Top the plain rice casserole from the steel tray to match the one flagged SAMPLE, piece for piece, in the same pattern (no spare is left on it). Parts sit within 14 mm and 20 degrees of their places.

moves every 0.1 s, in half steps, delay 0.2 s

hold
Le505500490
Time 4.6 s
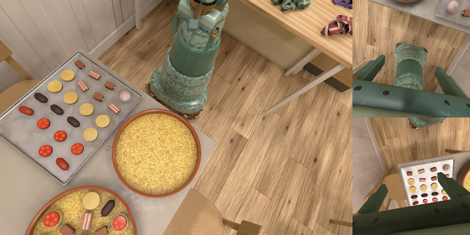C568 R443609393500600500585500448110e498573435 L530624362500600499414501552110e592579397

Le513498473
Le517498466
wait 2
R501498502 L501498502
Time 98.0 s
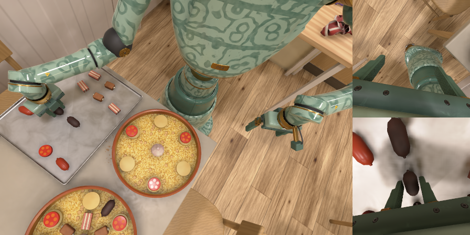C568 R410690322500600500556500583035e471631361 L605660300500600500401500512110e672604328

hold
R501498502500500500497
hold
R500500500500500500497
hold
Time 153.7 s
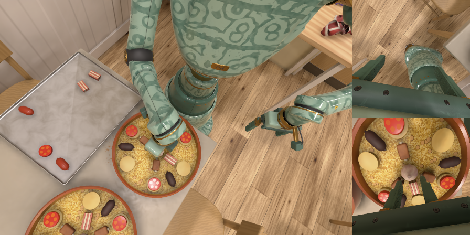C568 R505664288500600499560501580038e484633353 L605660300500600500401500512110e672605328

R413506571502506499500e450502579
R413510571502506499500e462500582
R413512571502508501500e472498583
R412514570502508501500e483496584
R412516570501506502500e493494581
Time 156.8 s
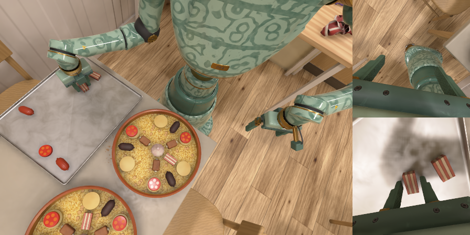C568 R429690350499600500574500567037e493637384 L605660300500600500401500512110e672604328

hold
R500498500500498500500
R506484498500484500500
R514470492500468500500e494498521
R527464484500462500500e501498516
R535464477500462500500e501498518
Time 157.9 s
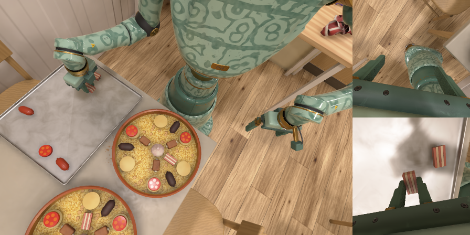C568 R441679343499600500539500592024e492636392 L605660300500600500401500512110e672605328

R549480467499460498500
R551482468500460500500
R551482468500462500500
R551482468499462498500e472494504
R551484466499460498500e468496499
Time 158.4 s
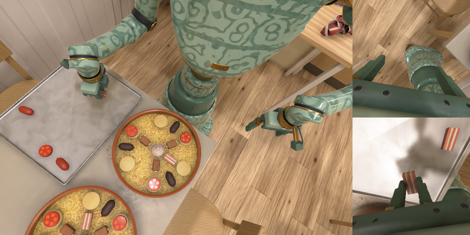C568 R454674334499600500503500600024e489635395 L605660300500600500401500512110e672605328

R551486466499460498500e471498492
R553486466499460498500e471498488
R553484466498462501500e472498481
R551486466498462501500
R551488468499460498500
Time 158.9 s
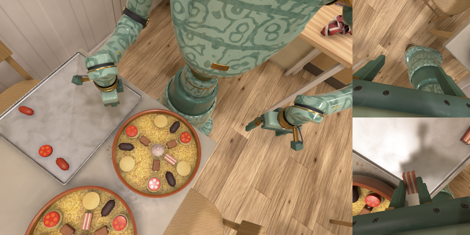C568 R468670325499600500467500594024e480634393 L605660300500600500401500512110e672605328

R553488466499460498500
R553488466500462500500
R553488466500462500500
R553490466499460498500
R553490466499460498500
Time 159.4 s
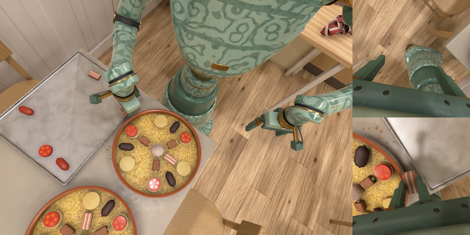C568 R482667316499600500436499577024e474634383 L605660300500600500401500512110e672605328

R553490466499460498500
R553492466499462498500
R553494466500462500500
R553494468500460500500
R553496468499460498500
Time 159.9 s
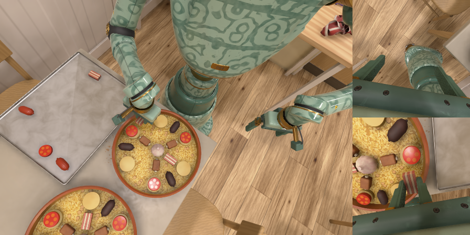C568 R496666307500600500413500549024e472633369 L605660300500600500401500512110e672605328

R549500469499462498500
R540506474499462498500
R532510480498464499500
R518508491498476499500
hold
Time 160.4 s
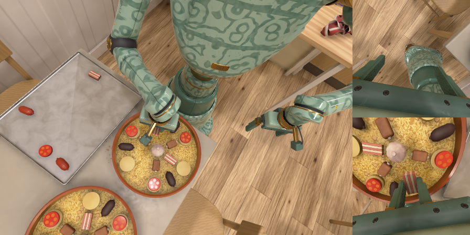C568 R507666300500600501402499519024e475632360 L605660300500600500401500512110e672605328

hold
hold
R502524499e510504507
R503548497
R502554499501500502500
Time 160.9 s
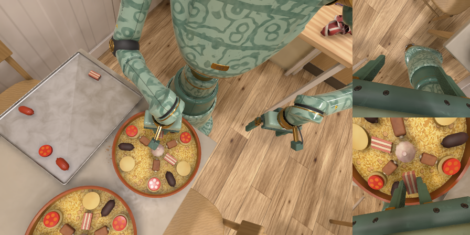C568 R510667298500600499400500508024e477633359 L605660300500600500401500512110e672605328

R500544500
R501534502500500500500
R500524500
R501512502
R500502500
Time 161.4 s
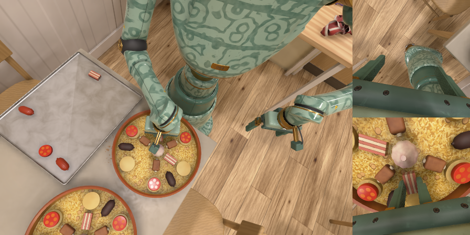C568 R510679298500600501400500508024e484635364 L605660300500600500401500512110e672605328

hold
hold
R500500500500500500514
hold
hold
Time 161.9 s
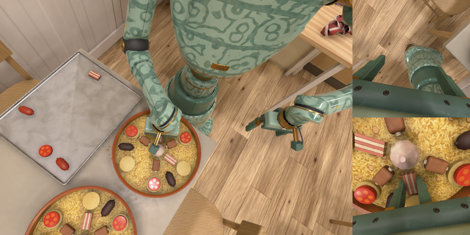C568 R510680298500600500400500508028e484635364 L605660300500600500401500512110e672605328

hold
R501494502
R500470500
R497446503500502500500
R482448516500516500500
R465464531500530500500
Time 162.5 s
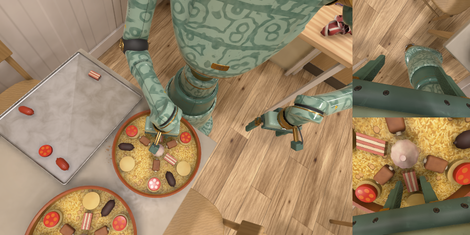C568 R510678298500600500400500508038e483635363 L605660300500600500401500512110e672605328

R454480543502538499500
R450492548502538499500
R450498548500538500500
R450500548501538502500
R448502549502538501500
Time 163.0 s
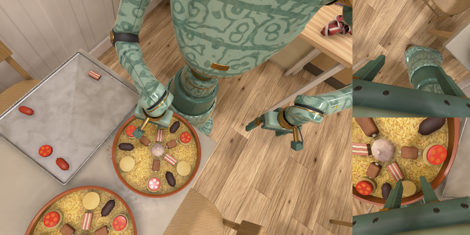C568 R500669307500600500407500536038e475634373 L605660300500600500401500512110e672605328

R448506549502538499500e498496563
R448506549500538500500
R448506549501538502500
R450506548501538502500
R450508548501538502500
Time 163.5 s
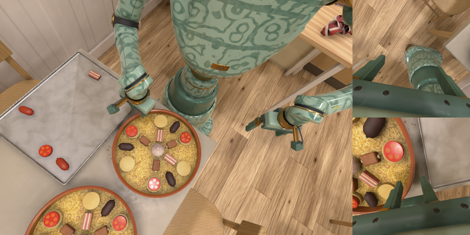C568 R488670319501600500422501563038e475633387 L605660300500600500401500512110e672605328

R449510546500538500500
R450510548502538499500
R450510548502538501500
R449510546501538502500
R449510546501538502500
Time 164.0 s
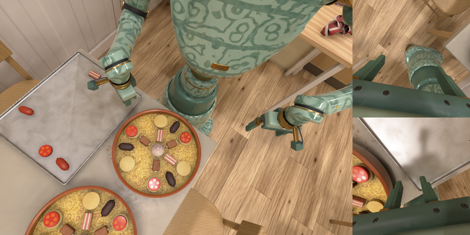C568 R473672332501600500452500587038e484632403 L605660300500600500401500512110e672605328

R450512548501538502500
R450514548500538500500e528496517
R449514546500538500500e526498511
R449512546501538502500e538504493
R451514546501538502500e541508484
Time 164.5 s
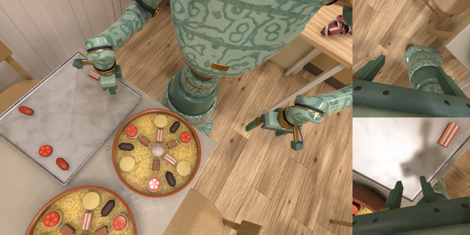C568 R461675344501600500481500598038e492631408 L605660300500600500401500512110e672605328

R451516546502538499500e533508478
R452516543502538499500e528510469
R452518543501538502500e522510469
R456522542501538502500
R464524533500538500500
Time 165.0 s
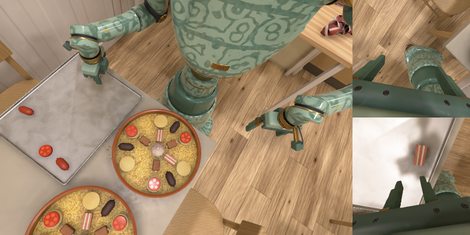C568 R446679357501600500520500598038e502633402 L605660300500600500401500512110e672605328

R472524525502534499500e501504483
R485516513502522501500e500502492
hold
hold
hold
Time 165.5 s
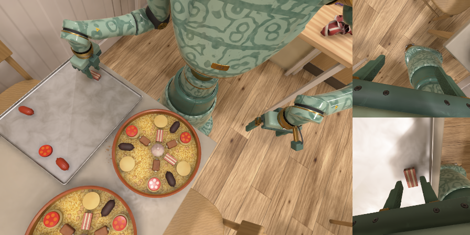C568 R439684364501600500545500589038e502634399 L605660300500600500401500512110e672604328

R500514500e499500504
R502528499498498501500e500498508
R502528499
R500520500500498500500
R500512500500498500500
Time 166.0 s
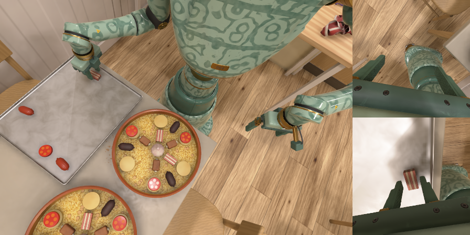C568 R439688364500600500545500589038e502634399 L605660300500600500401500512110e672605328

hold
hold
hold
R500500500500500500483
hold
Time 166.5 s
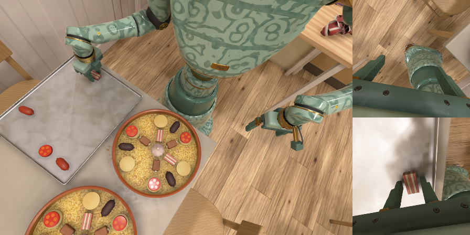C568 R439690364500600500544500590038e503634399 L605660300500600500401500512110e672605328

hold
hold
R507488490500494500500
R522468469500486500500
R535456448500478500500e496500501
R548456430500476500500e498504486
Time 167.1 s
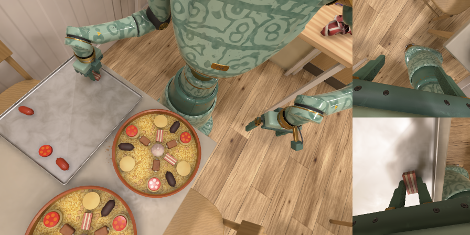C568 R440689363500600500543500590024e503634399 L605660300500600500401500512110e672605328

R555462417499476498500e494506479
R556466415499476498500
R556468413499474498500
R556470413500474500500
R556472413500476500500
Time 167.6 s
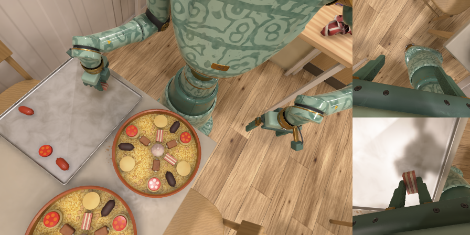C568 R453678342500600500521500598024e500635395 L605660300500600500401500512110e672605328

R558474412499476498500e453506462
R558476412499476498500e449504454
R558476414498476499500e456502442
R558478412498476499500
R558478412499476498500
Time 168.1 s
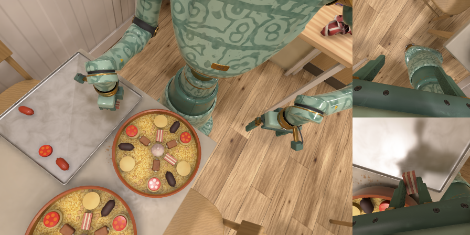C568 R468671319499600501498499600024e488637383 L605660300500600500401500512110e672605328

R559480410499474498500
R559482410498474501500
R559484410498476501500
R560486412499476498500
R557492417499476498500
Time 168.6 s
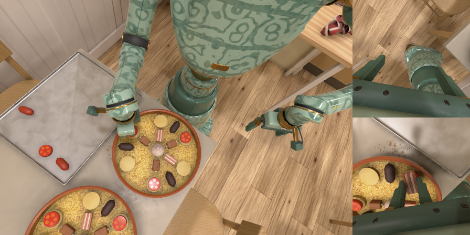C568 R482667298499600500478499597024e485636365 L605660300500600500401500512110e672605328

R550502427498476499500
R535506448498480499500e534488459
R518504476e513494482
hold
R500500500
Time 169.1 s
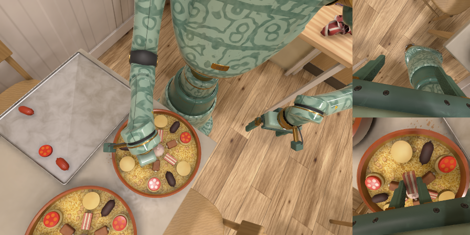C568 R495666278500600501458499591024e492632347 L606660300500600500401500512110e672605328

hold
R498514501
R496540499
R498554499
R500552500
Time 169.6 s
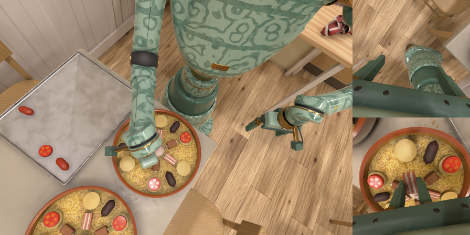C568 R496668277500600500457500590024e493632346 L605660300500600500401500512110e672605328

R500540500
R501530502
R501520502498498501500
hold
hold
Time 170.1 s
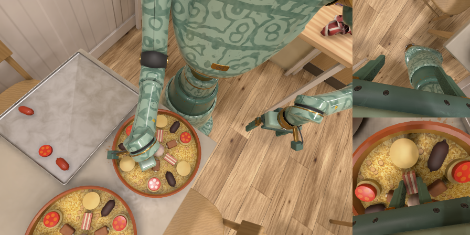C568 R495680277500600500457500590024e502632349 L605660300500600500401500512110e672605328

hold
hold
R500498500500500500510
R500498500500500500508
hold
R500500500
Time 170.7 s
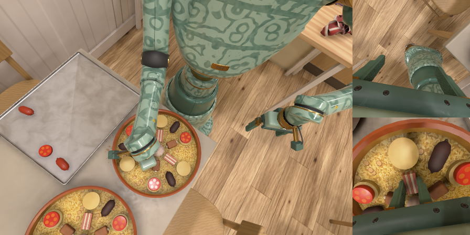C568 R495681277500600500457500590031e502633349 L605660300500600500401500512110e672605328

R500494500
R500464500
R498438501501500502500e464496490
R498452501
R499482502502500499500
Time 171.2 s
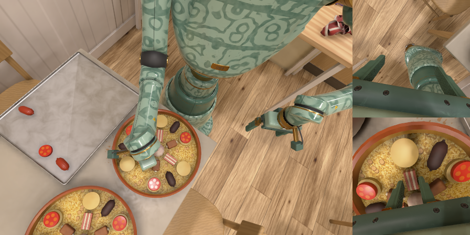C568 R495676277500600499457500590032e501632348 L605660300500600500401500512110e672605328

hold
hold
R476474517500500500540
R449450538500500500540
R430444552500500500540
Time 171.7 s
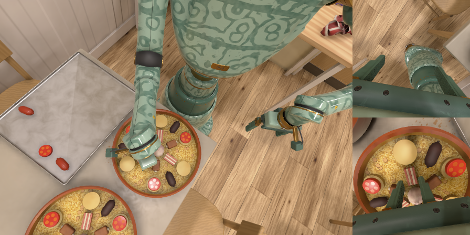C568 R494670278500600500457500590049e494632348 L606660300500600500401500512110e672605328

R423454556502500499538
R419460559501500498500
R417462560
R416464560e403472553
R417466560e412468555
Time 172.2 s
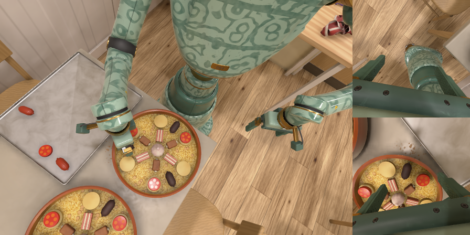C568 R476658291500600500457500590110e474631356 L605660300500600500401500512110e672605328

R416466562
R418466562
R421470557
R431474549
R457484531
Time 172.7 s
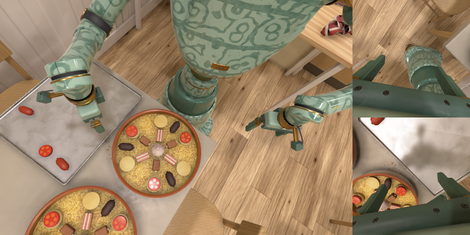C568 R453649308500600500457501590110e453623374 L605660300500600500401500512110e672605328

hold
hold
hold
hold
hold
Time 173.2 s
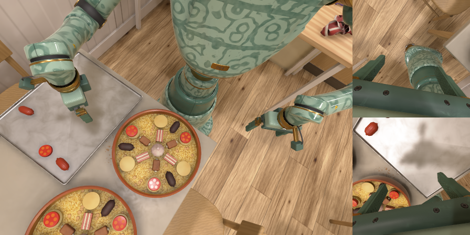C568 R448647312500600500457500590110e450621377 L606660300500600500401500512110e672605328

hold
hold
hold
hold
hold
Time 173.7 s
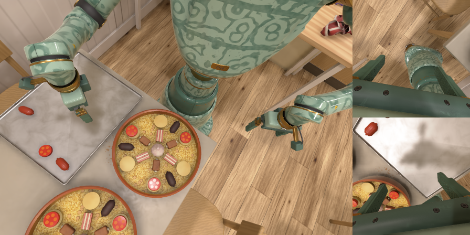C568 R448647312500600500457500590110e450621377 L605660300500600500401500512110e672605328

hold
hold
hold
hold
hold
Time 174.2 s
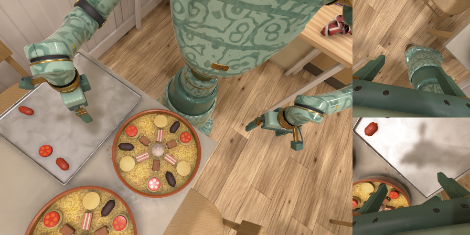C568 R448647312500600500457500590110e450621377 L605660300500600500401500512110e672605328

done
